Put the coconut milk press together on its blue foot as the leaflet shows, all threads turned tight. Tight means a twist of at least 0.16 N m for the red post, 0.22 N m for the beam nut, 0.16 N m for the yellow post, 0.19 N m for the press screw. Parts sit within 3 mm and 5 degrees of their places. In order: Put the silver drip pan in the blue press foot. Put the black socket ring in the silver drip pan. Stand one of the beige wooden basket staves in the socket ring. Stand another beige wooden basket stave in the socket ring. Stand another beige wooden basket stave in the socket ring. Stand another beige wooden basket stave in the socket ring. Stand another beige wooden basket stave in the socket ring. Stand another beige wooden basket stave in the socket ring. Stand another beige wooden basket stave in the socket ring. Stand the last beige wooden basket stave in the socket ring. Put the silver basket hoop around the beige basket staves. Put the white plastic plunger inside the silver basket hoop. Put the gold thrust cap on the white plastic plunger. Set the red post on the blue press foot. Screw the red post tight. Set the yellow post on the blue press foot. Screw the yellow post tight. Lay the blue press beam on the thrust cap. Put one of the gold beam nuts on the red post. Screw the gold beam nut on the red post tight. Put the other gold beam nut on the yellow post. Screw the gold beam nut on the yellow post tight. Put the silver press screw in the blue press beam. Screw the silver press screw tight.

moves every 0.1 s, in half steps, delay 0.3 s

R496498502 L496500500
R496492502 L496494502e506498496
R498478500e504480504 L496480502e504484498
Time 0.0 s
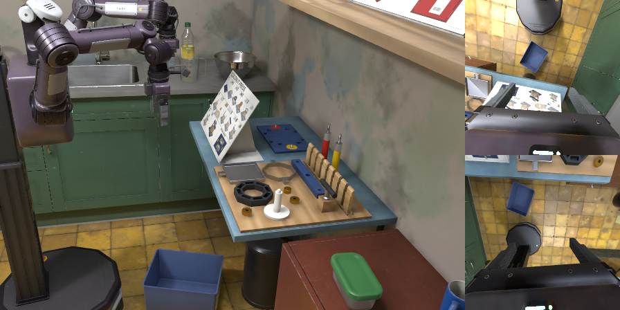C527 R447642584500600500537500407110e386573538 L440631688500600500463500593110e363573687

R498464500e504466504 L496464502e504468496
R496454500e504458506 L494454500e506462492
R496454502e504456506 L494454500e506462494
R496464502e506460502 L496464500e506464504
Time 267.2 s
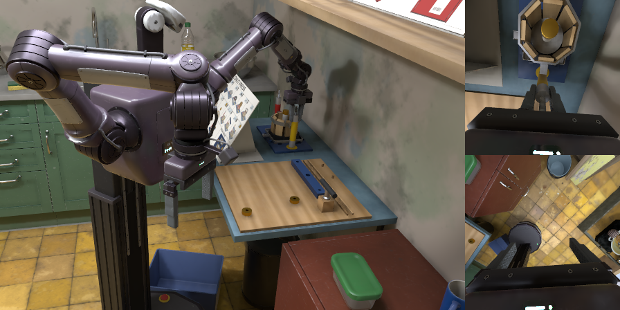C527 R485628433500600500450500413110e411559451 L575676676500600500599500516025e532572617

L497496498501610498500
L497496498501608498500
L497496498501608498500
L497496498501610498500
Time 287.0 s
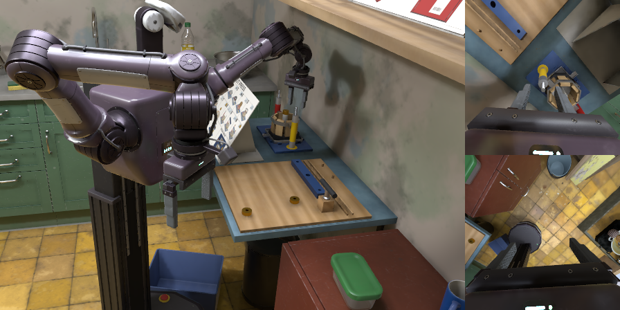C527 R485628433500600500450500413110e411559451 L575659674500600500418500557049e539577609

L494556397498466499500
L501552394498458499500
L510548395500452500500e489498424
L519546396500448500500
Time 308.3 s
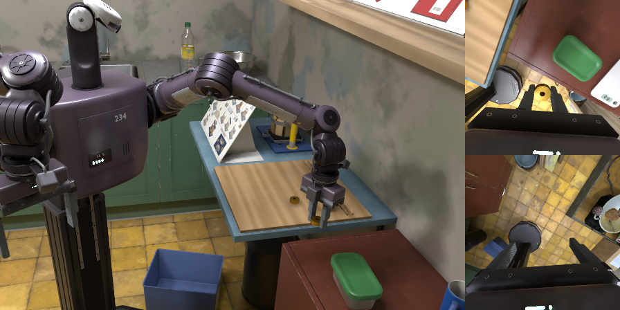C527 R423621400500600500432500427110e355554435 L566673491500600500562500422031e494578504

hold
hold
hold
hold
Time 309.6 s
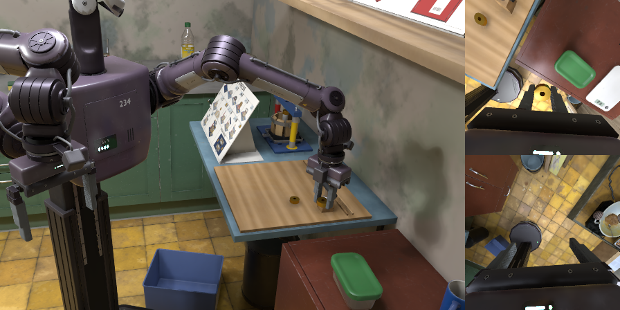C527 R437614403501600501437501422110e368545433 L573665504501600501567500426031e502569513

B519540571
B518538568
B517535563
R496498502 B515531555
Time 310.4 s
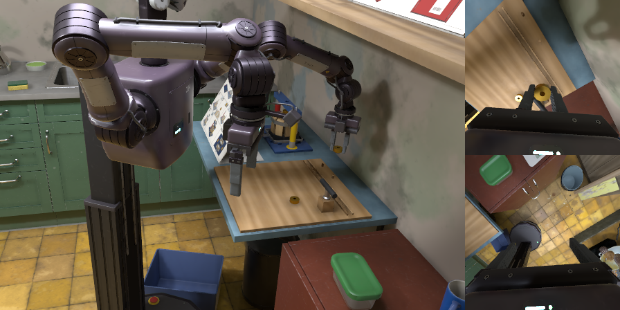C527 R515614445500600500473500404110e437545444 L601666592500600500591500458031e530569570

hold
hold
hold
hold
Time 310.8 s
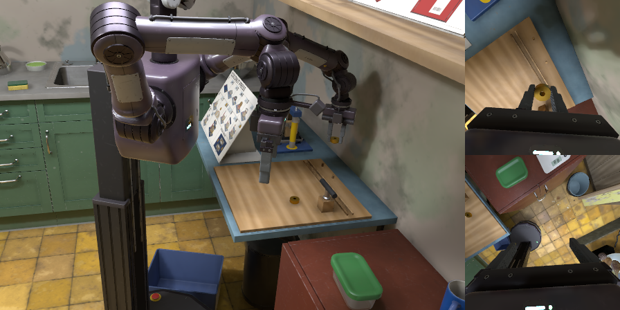C527 R525614455500600500479500402110e448545449 L601666606500600500593500464031e532569579

hold
hold
hold
hold
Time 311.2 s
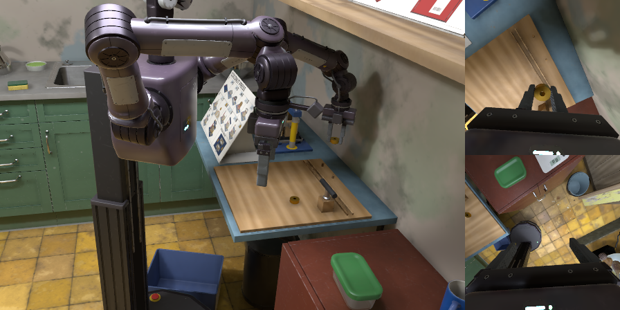C527 R524614453500600500479500402110e448545448 L601666604500600500593500464031e532569579

hold
Le506512498
Le509526489
Le513536484
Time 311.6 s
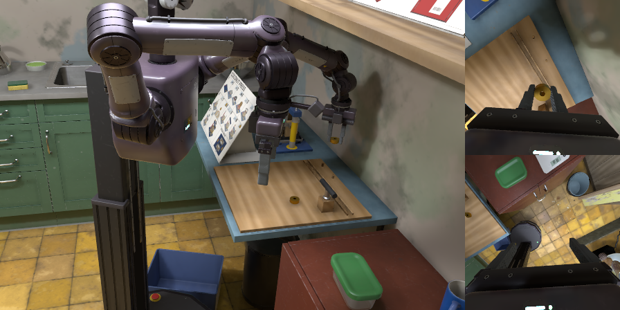C527 R524614454500600500479500402110e448545449 L601666605500600500593500464031e533569579

Le514540483
Le513542484
Le513544487
Le512544490
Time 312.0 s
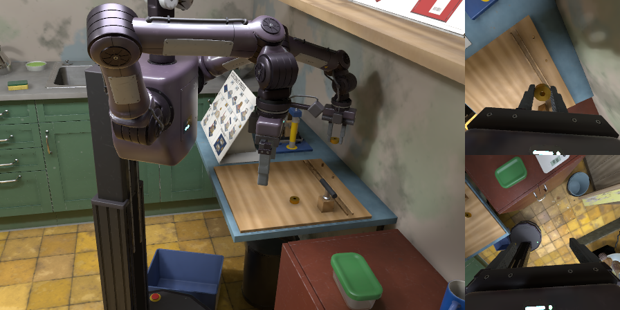C527 R525614454500600500479500402110e448545449 L601666605500600500593500464031e534573576

hold
hold
hold
L494490518500496500500
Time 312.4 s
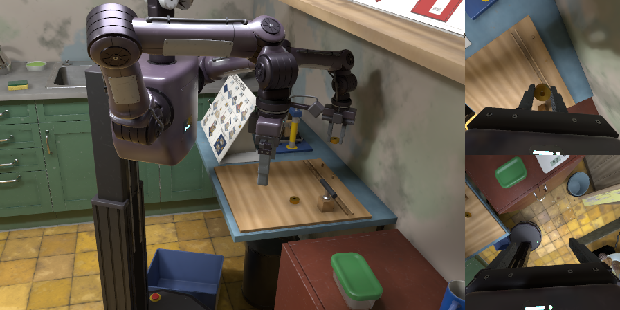C527 R524614454500600500479500402110e448545449 L601666605500600500593500464031e536582572

L488484539500492500500e505480525
L483490569500486500500e506468542
L477498597499478498500e509466558
L473502614499474498500e513478565
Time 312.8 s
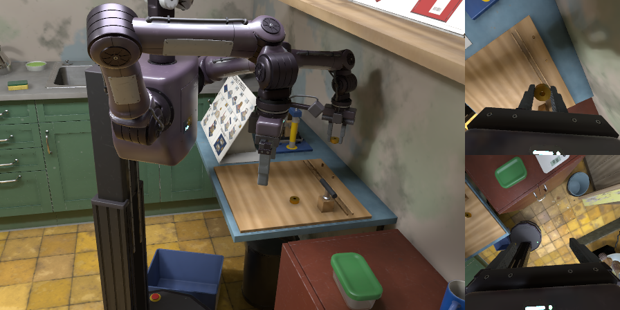C527 R524614453500600500479500402110e448545449 L601665606500600500594500465031e536582572

L471498621500470500500e517492570
L472490622501464502500e513492575
L472480620500462500500
L468474618500464500500
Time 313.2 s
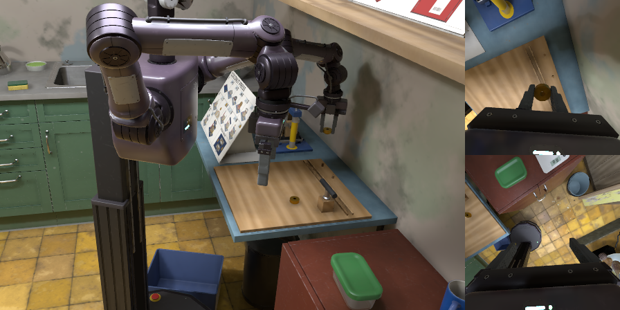C527 R524614454500600500479500402110e448545449 L597664626501600500598499480031e537576583

L463472617502468499500
L459476616502476499500e487482587
L456478615500480500500e481484592
L454480614500482500500
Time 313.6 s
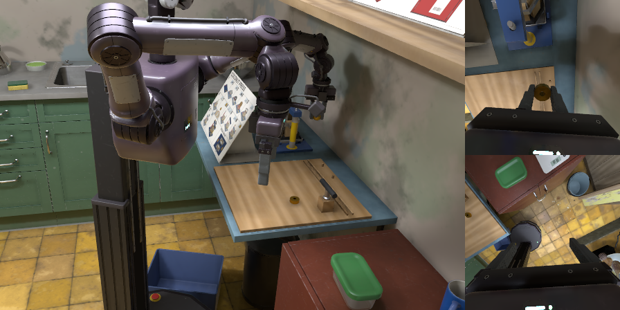C527 R525614454500600500479500402110e448545448 L591661653500600499600500507031e539573601

L454482614500484500500
L453484612502486499500
L452484614502488499500
L450484612500488500500
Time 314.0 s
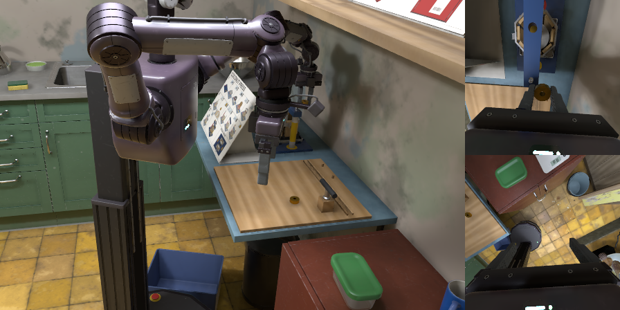C527 R524614454500600500479500402110e448545448 L581656679500600499597500524031e535570621

L452486611500488500500
L455490603502490499500
L460496589502490499500
L472504560
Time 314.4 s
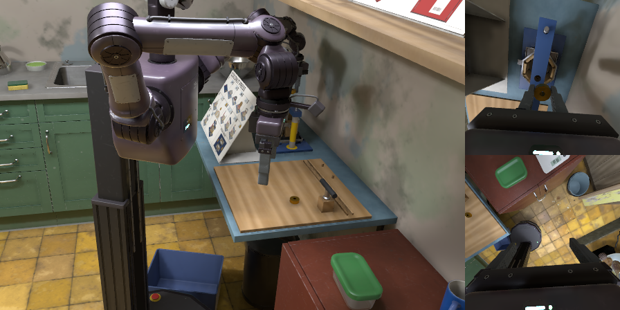C527 R525614454500600500479500402110e448545448 L571653705500600499594500534031e526573643

L484510531503496500500
L493506511
L496502501
L494500500
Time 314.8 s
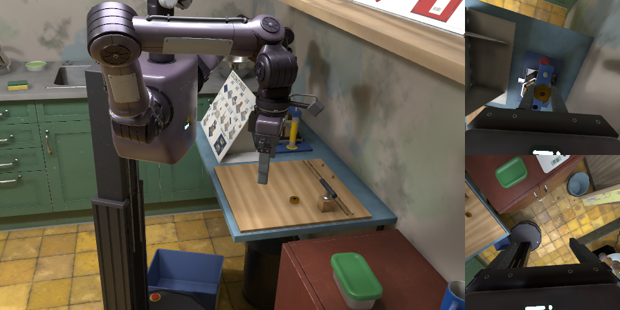C527 R524614454500600500479500402110e448545448 L563653725501600499591500540031e513582661

hold
L496498498
hold
hold
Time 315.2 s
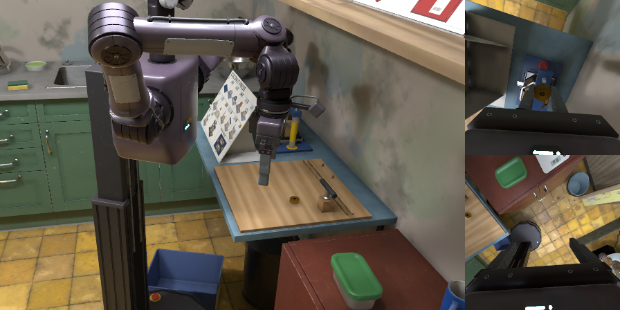C527 R525614454500600500479500402110e448545448 L562655727500600500591500541031e512584662

hold
hold
hold
hold
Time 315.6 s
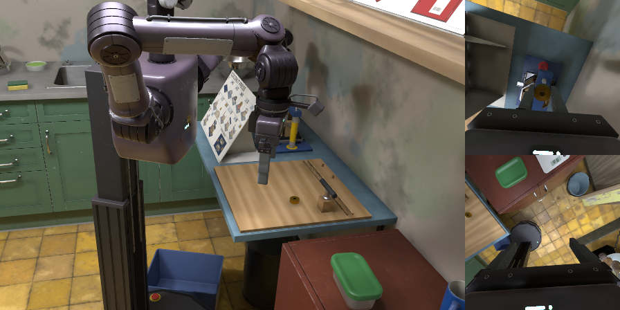C527 R524614454500600500479500402110e448545448 L562655727500600500591500541031e512584662

hold
hold
L495496494
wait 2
L495496497
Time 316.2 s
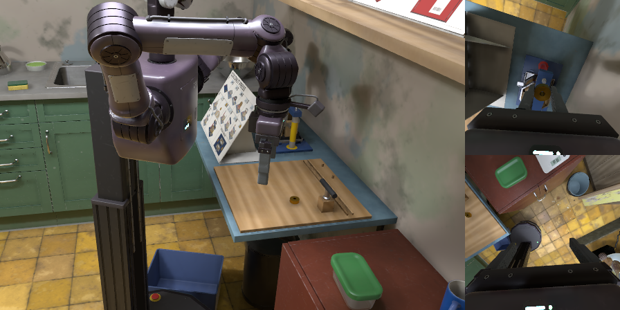C527 R524614454500600500479500402110e448545448 L562655727500600500591500541031e512584662

hold
L496498498
L497500505499500498500
L497504513
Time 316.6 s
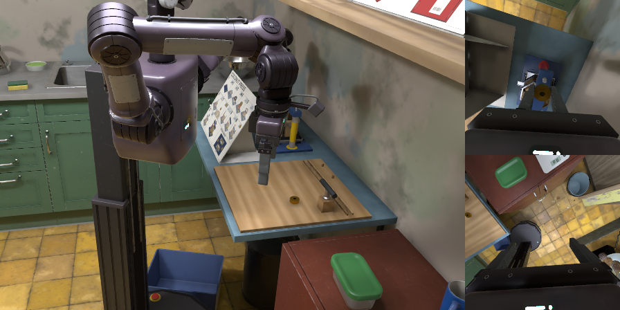C527 R525614454500600500479500402110e448545448 L562654726500600500591500541031e513583662

L496510511
L495518504
L497520500
L497520497
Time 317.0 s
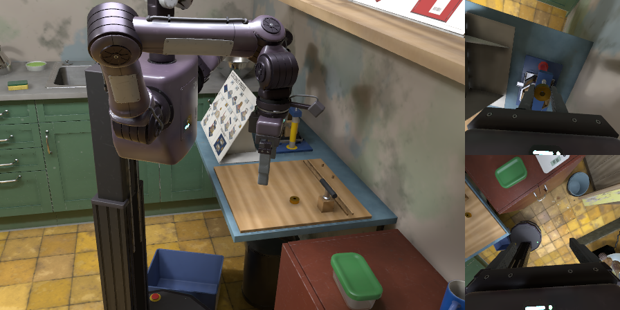C527 R525614454500600500479500402110e448545448 L562655728501600500591499541031e511585664

L497516497
L496512495
L495508497
hold
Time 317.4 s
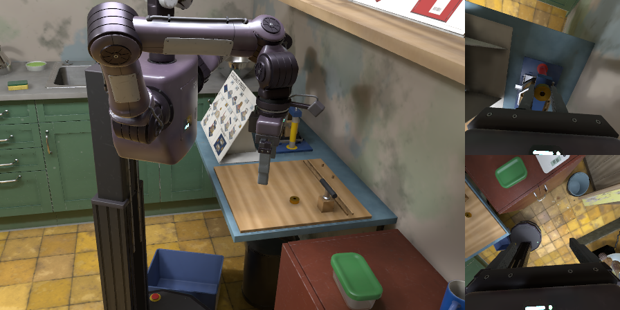C527 R525614454500600500479500402110e448545448 L562660729501600500591499541031e512588664

hold
hold
L496502495500550500500e493530511
L497502497500598500500e492532512
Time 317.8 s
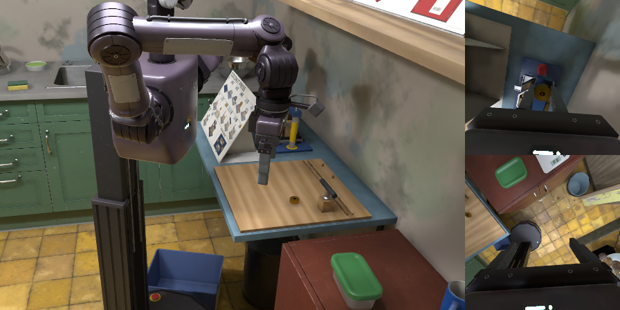C527 R524614454500600500479500402110e448545448 L562662729501600500591499541031e512588664

L496500495499614498500e500506503
L496500495500616500500e503496497
L496500495500616500500e503498497
L496500495499618498500e502498499
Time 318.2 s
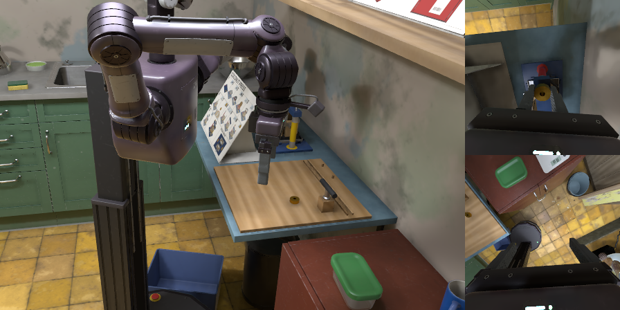C527 R524614454500600500479500402110e448545449 L563662729501600499600499495031e511592665

L496500495500618500500e503500497
L495500494500616500500e502502499
L495500494499614498500e506504500
L495500494500616500500e503506500
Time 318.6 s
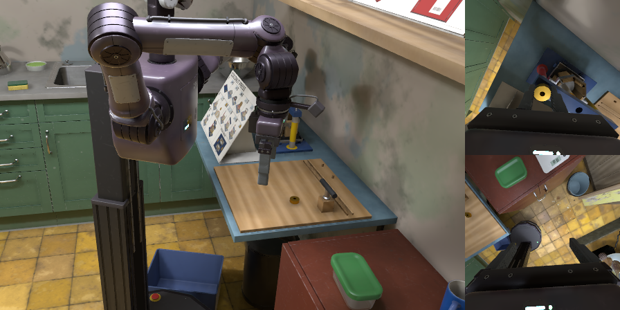C527 R525614454500600500479500402110e448545449 L563662729500600499559499419031e511591665

L495500494500616500500e504504499
L493500495499616498500e503502500
L493500495499616498500e498504501
L493500495500616500500e501508502
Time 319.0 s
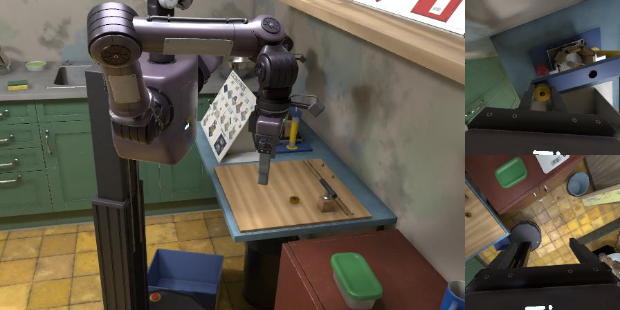C527 R525614454500600500479500402110e448545449 L563662729500600500474500403031e512591665

L493500495502616499500e500506500
L493500495499616498500e503502500
L495500497500616500500e502500499
L495500497500616500500e500504500
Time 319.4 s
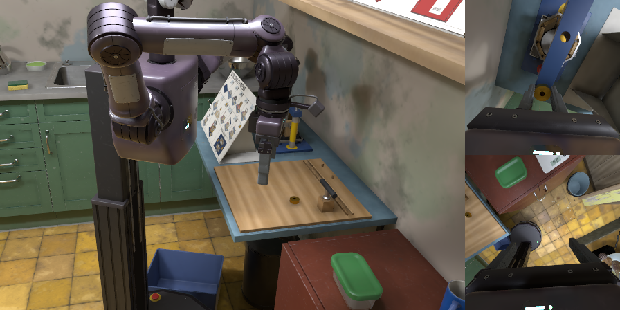C527 R525614454500600500479500402110e448545449 L563662728500600500409500459031e512592665

L493500498499616498500e497504503
L493500498499616498500
L495500497500616500500
L495500497500606500500e497516505
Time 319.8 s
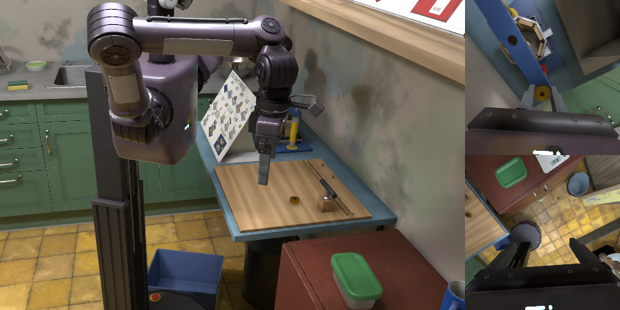C527 R524614454500600500479500402110e448545449 L562662728500600500411500545031e512592665

L495500497499566498500
hold
L496500495500504500500
hold
